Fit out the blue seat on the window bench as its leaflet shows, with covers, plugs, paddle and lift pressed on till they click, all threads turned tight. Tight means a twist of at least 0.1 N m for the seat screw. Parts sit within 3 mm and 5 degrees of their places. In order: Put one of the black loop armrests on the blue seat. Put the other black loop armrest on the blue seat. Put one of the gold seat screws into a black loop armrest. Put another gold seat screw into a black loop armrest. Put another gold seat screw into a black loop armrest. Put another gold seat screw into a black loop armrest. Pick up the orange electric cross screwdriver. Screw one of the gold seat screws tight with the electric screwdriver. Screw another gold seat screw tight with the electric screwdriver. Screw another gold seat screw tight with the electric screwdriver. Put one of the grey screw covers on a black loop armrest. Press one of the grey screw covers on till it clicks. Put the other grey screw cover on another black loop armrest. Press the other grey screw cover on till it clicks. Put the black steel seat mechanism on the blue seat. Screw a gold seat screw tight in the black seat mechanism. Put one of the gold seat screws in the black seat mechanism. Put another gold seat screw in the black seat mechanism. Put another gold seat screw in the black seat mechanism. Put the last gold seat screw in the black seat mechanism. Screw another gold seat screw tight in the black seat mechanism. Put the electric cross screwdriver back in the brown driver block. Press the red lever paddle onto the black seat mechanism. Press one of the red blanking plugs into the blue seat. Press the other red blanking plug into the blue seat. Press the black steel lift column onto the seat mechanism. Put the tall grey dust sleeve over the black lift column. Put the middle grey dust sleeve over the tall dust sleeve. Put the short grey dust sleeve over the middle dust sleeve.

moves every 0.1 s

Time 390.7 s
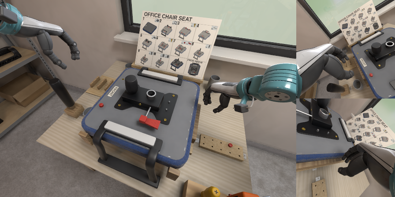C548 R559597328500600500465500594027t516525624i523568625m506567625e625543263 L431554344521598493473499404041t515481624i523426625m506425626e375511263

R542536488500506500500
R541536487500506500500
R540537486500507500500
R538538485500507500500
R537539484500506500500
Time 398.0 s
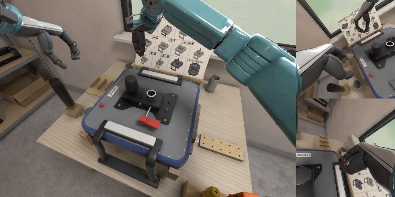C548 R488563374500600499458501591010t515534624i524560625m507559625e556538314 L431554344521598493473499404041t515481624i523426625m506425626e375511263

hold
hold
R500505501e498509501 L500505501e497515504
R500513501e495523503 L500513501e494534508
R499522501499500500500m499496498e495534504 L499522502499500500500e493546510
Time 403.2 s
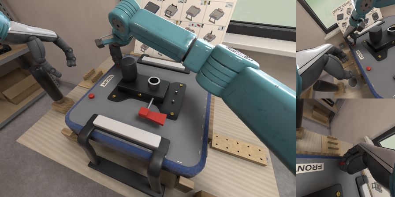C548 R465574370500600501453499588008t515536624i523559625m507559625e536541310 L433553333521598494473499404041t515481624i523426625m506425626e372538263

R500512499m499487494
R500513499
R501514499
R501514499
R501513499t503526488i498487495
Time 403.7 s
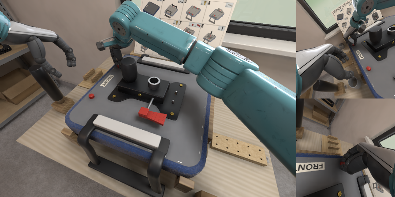C548 R465575370500600502452499588008t515536624i523559625m506559625e537542310 L433553333521598494473499404041t515481624i523426625m506425626e372538263

hold
hold
R500506500t502514496i499493498m500493497 L489501506500499502500t500506500i500494500m501494499
R500500501t500500501i499500500m500499500 L477501511500499503500t500512500i500488500m501488499
R499499501t500499500i500501500m500501500 L466500515501499504500t500513500i500487500m500487500
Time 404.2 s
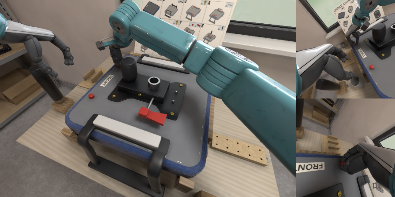C548 R465575370500600501452499588010t515535624i524560625m506559625e537541309 L428554334519598494474499403052t515486624i523420625m507419625e372538263

R500500500t500499499i500502500m500502500 L460498517502498505500
Rt500499499i500502500m500503500 L457497519502498506500m500497500
R500501500t500498500i500503500m500503500 L457496520502498506500
R500504500t500493500i500508500m500507500 L458496521502498506500
R500505499i500506500 L459496521502498506500
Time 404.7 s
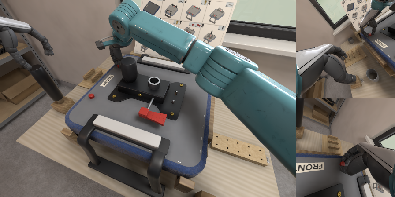C548 R465575370501600501452500588017t514531624i523564625m506564625e537541309 L406552345510600497477500403068t515495624i523412625m506412625e372536263

R501500499 L459499522502498506500
R501494500t501495501 L461504523502498506500
R500486501i501502500 L469514520502499505500
R500479501t500499500 L479523515501499504500e502502502
R505470503500501501500i500499500 L489523509501499503500e500505499
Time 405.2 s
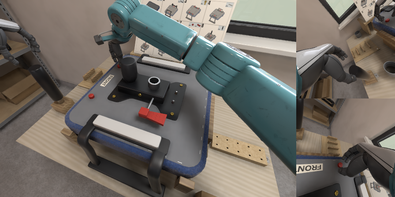C548 R465570370501600500452500588028t515525624i524568625m506568625e536539309 L389557355501600500479500402069t515495624i523412625m507412625e375535266

R513465506499503502500t500501500i500499500 L496517503
R530472510498506503500 L500510500
R544485513498507504500
R553497514498508505500
R555505513498508504500e547511503
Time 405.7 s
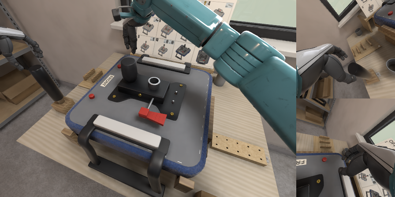C548 R482559375494600498462499592027t515526624i524568625m506568625e549536311 L387562356500600501480501402069t515495624i523412625m507412625e375538266

R555508512498508504500e545510501
R554508513498508505500e542510498
R554506515498508505500e537509496
R552505516498508505500e531506495
R542502514498506504500
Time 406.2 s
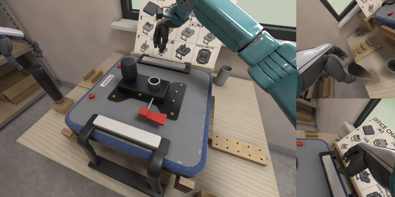C548 R510562382485599497476500597027t515526624i524568625m506568625e570541310 L387561356500600501480501402069t515495624i523412625m507412625e375538266

R530500511499504502500
R516500507500503501500
hold
hold
hold
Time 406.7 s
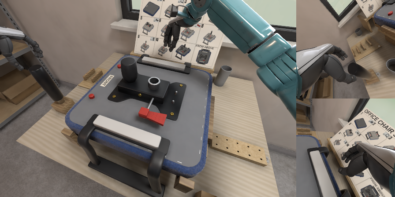C548 R518563385482598497480500598027t515526624i524568625m506568625e574541309 L387562356500600501480501402069t515495624i523412625m507412625e375538266

L500508500
L499518499
L499527499499500499500
L499532499
L499534499
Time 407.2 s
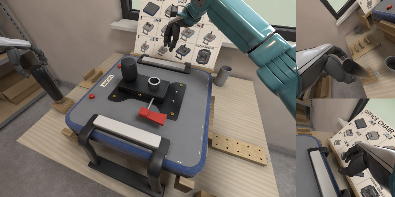C548 R518563385483598497480500598027t515526624i524568625m506568625e574541309 L387572356501600500480500402069t515495624i523412625m507412625e374542264

L499534499
L500529500
L501524500
L501516500
L500510500
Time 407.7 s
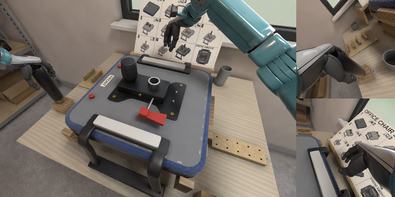C548 R518563385483598497480500598027t515526624i524568625m506568625e574541309 L387586356501600500480500402069t515495624i523412625m507412625e373548262

hold
hold
hold
Lt500493500i500505500m500505500
hold
Lt500493500i500505500m500505500
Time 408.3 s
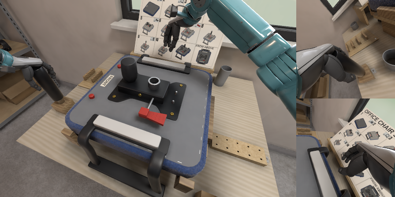C548 R518563385483598497480500598027t515526624i524568625m506568625e574541309 L387587356501600500480500402060t515490624i523415625m506415625e373549262

Lt500495500i500505500m500505500
Lt500495500i500505500m500505500
Li500505500m500505500
Lt500496500i500505500m500505500
Lt500497500i500505500m500505500
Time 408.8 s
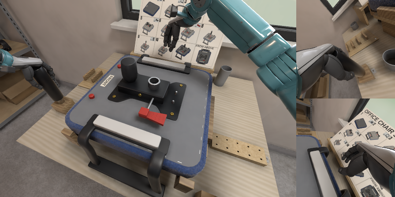C548 R518563385483598497480500598027t515526624i524568625m506568625e574541309 L387587356501600500480500402046t515484624i523423625m506422625e373549262

Lt500496500i500505500m500500501
Lt500495500i500503500m500503500
Lt502478495i499511498m500512496
Lt504463488i498519495m499520493
L500498500t504459484i498522494m499521492
L500492500t504458483i498524493m499523491
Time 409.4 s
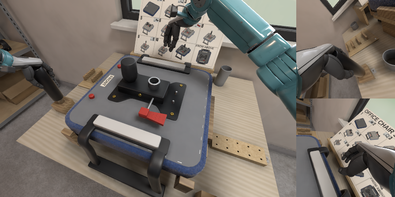C548 R518563385483598497480500598027t515526624i524568625m506568625e574541309 L387587356500600500480500402039t515479624i524425625m506425625e373549262

L500485500
L500476500
L501468499e499484503
L503459498500501500500
L511456492500504500500
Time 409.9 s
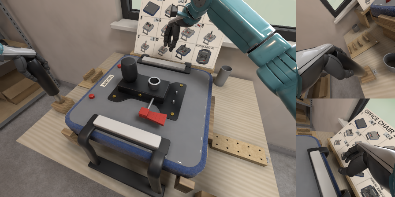C548 R518563385483598497480500598027t515526624i524568625m506568625e574541309 L388575355500600499479499402039t515479624i525426625m506425625e373543263

L522458482500508500500
L531461475500511500500
L534461474500512500500
L536461476500512500500
L538461478500512500500
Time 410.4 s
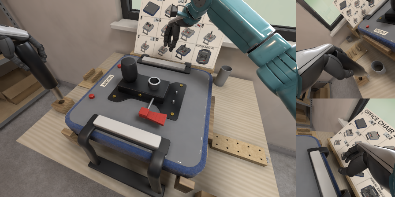C548 R518563385483598497480500598027t515526624i524568625m506568625e574541309 L402555344500600500462500408039t515479624i525426625m506425625e371537261

L539460481500511500500
L539460483500511500500e508482511
L539460486500510499500e510480512
L539460488500510499500
L540459489500509500500t506458483
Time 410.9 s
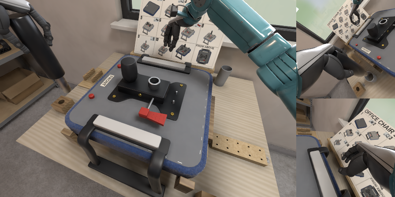C548 R518562385483598497480500598027t515526624i524568625m506568625e574541309 L423536335500600500445500417039t515479624i525426625m506425625e376528267

L541459491500509500500
L542460493500508500500
L542461494500507500500
L543463495500507500500
L544464496500507499500
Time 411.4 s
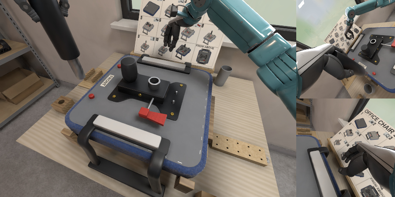C548 R518562385483598497480500598027t515526624i524568625m506568625e574541309 L444516332499600500433499425039t516479624i525426625m506425625e390515277

L546466497500507499500
L547467499500506500500
L549471500500505500500e541472508
L551476500501505500500
L552483500501504500500
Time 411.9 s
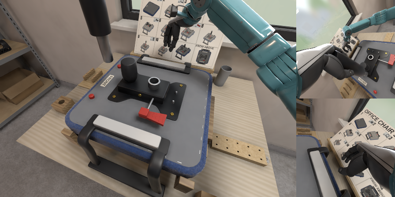C548 R518563385483598497480500598027t515526624i524568625m506568625e574541309 L470501331500600499426499433039t516479624i525426625m506425625e411502284

L554493500500504500500
L553505499500504499500
L549517497501503499500
L540527497501502500500
L529533497500502500500e505515508
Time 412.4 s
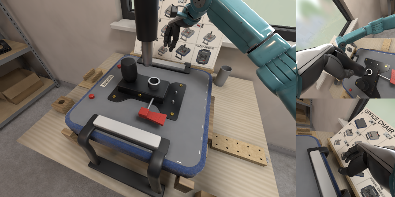C548 R518563385483598497480500598027t515526624i524568625m506568625e574541309 L496507330500600499422499438039t516479624i525426625m506425625e428503288

L517530497
L505521498
L500511499
hold
hold
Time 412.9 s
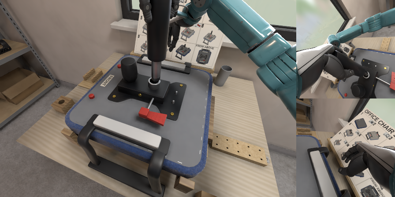C548 R518562385483598497480500598027t515526624i524568625m506568625e574541309 L500518329500600499421499439039t516479624i525426625m506426625e426508290

hold
hold
hold
L498498501
L497499501
L497501501
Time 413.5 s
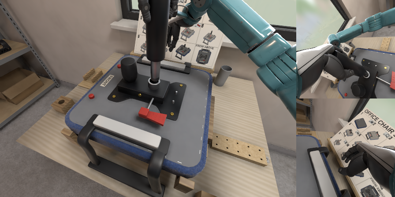C548 R518563385483598497480500598027t515526624i524568625m506568625e574541309 L499518330500600499421499439039t516479624i525426625m506426625e425508290

L498503500
L499504500
L500503500
L500502500t503458482i496524493m500522492
L500501499
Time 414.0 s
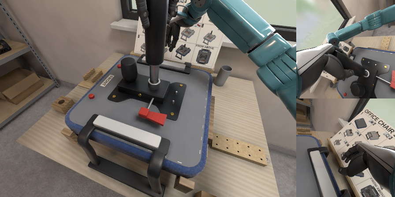C548 R518563385483598497480500598027t515526624i524568625m506568625e574541309 L499521330500600499421499439039t516479624i524426625m506425625e424510290

hold
hold
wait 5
L500501499
L500504499
L500506499
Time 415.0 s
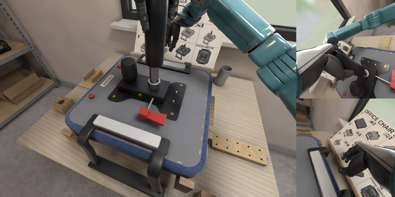C548 R518563385483598497480500598027t515526624i524568625m506568625e574541309 L499523330500600499421499439039t515479624i523426625m507425625e423512291

L500506500
L500506499
L500505499
L499506500
L499508501
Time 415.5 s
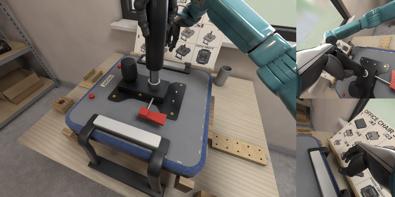C548 R518562385483598497480500598027t515526624i524568625m506568625e574541309 L499526330500600500421500439039t515479624i523426625m507425625e422514292

L499510501
L500511500
L500511501
L500511501
hold
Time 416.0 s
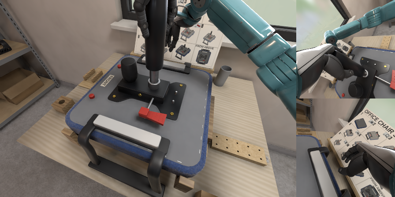C548 R518563385483598497480500598027t515526624i524568625m506568625e574541309 L499526330501600500421501439039t515479624i523426625m507425625e422514292

hold
hold
R512501495500504502500t500494500i500506500m500506500 L498506501t502477494i499512498m499512497
R525502489499509504500t500488500i500512500m500512500 L498501501t500501500i500501500m500501500
R538500483499513505500t500484500i500516500m500516500 L499500501i500499500m500499500
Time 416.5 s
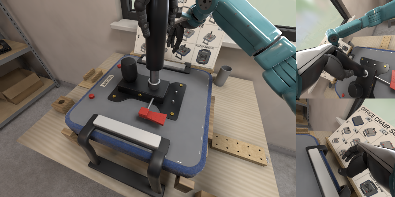C548 R523563382480598497486500599038t515521624i524573625m506574625e579543307 L499526330500600499421500439041t516480624i524424625m507424625e422514291

R543496480499516506500t500482500i500517500m500517500 L498500500t500501500i499499500m500499500
R547490479500517507500t500484500i500515500m500515500 Lt500501500i499498500m500498500
R547485480500518508500t500490500m500509500e540498476 Lt500502500i499498500m500498500
R546480484500518508500 Lt500509500i500493500m500492500
R546477487500517507500 Lt500513500i500486499m500487499
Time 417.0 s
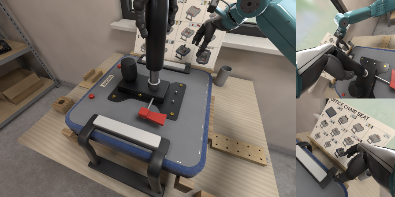C548 R546557373468594507517499598078t515500624i524594625m506593625e600545295 L499526330500600499421500439050t516484624i523419626m507419626e422514291

R546477492501517507500 Li500484499m500490500
R547477497502517507500 L500498500i500487499m500497500
R547483504502517507500 L500488500
R547490510502518506500 L500476500i500498500
R546501516503518506500 L501468500i500506501
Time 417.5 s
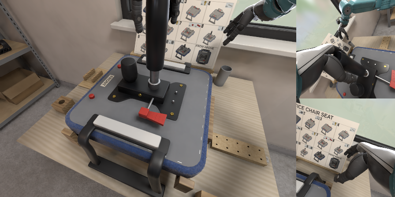C548 R571547373460589521547500588079t515500624i524594625m506594625e610542286 L499521330500600499421499439074t516495624i524402625m507411625e424511291

R543511520504517506500e509503490 L500464500i500509501
R539522524505517505500e506506492 L499460500i500508501
R534529525505518505500 L495459501500499500500i500504500
R530533525505518505500 L480467504499497499500
R526537524506518505500 L463480506497494497500
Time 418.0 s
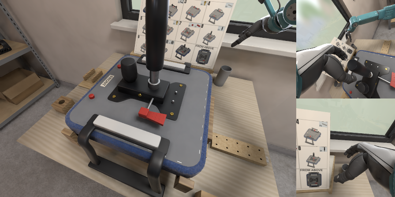C548 R591558385461583541573500569079t515500624i524594625m506594625e612546284 L495501331500600498422499437069t516495624i523411625m507411625e431499286

R523540525506518504500 L452499505496493496500e462505497
R521541524506518504500 L450514501496493497500
R520542523507518503500 L451523498497493497500
R518543522507517503500 L452526497497492497500
R515544520506515502500 L452529497496492496500
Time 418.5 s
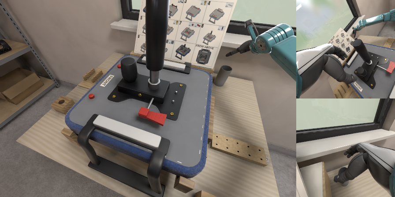C548 R603579398472574560591500543079t515500624i524594625m506594625e606556287 L470507331508599493431500427069t516495624i523411625m507411625e407507285

R511542516505513502500 L453529497496493496500
R506533509504508501500e488511506 L454530497496493497500
R501522503 L455530496496493497500
R500510500 L455531496497493496500
R499504500 L456530498497493496500
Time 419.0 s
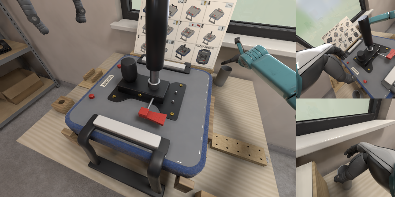C548 R607593403478571567595500531079t515500624i524594625m506594625e601562290 L446523329516598489442500419069t516495624i523411625m507411625e386523277

L463525499497494497500e475517479
L474518500498496498500
L487509500
hold
L500500500
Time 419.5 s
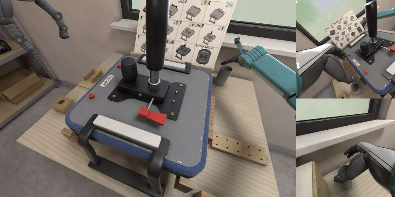C548 R607593402478571567595500531079t515500624i524594625m506594625e601562289 L435531329520597487447500415069t516495624i523411625m507411625e378529270

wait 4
L500500501
hold
L500501501
hold
hold
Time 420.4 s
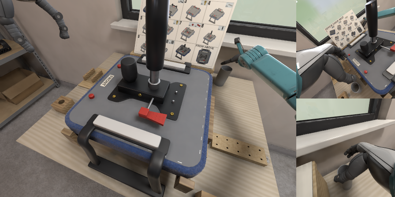C548 R607593403478571567595500531079t515500624i524594625m506594625e601562289 L435531329520597487447500415069t516495624i523411625m507411625e378529270

hold
R499508500
R498516500
R498524500499500500500
R499528499
